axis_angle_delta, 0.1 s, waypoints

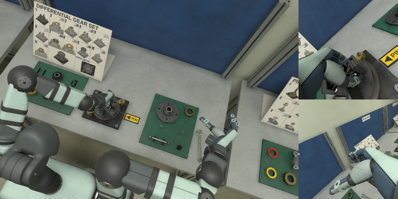R 384 -427 1379, 83 44 -35, 47 -88 0, 81, tips 13 -10 103, 18 89 104, 3 90 105, -11 90 102. L 483 -25 955, 0 -21 -98, -100 -1 0, 28, tips 13 -11 104, 12 -67 105, 6 -37 55, -8 -35 48. Base. Camera 33 -221 2039, 45 2 -89, 31 -94 13

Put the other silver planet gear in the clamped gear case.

right position: 0.1 0.0 0.0
left position: 0.1 0.0 -0.1; rotation: 0.13 0.98 -0.18 0.3; gripper: 3.1; thumb: -0.1 0.0 0.1; index: 0.0 -0.4 0.0; middle: 0.0 0.0 0.5; ring: 0.0 0.1 0.4
base: 0.0 0.0 0.0
